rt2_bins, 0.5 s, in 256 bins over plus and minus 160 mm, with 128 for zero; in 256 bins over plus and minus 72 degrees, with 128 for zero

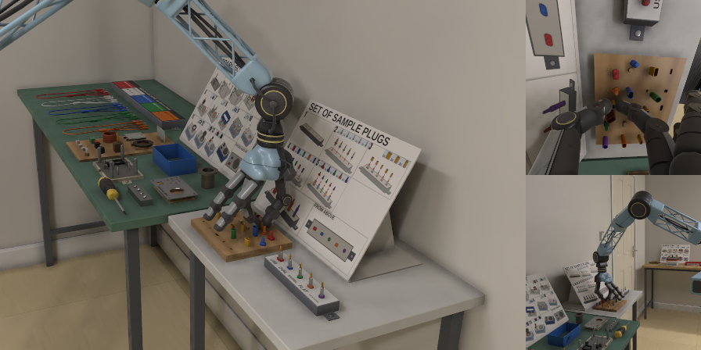R 756 118 44, -7 -1 -100, -98 -20 7, 3, tips 0 -14 176, 30 119 162, 0 13 178, -30 118 163. Camera 367 -1213 676, 26 90 -36, 96 -27 3

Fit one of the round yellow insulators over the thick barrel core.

0 130 105 170 128 128 128 255 128 128 128 128 118 135 128 128 128 128 118 135
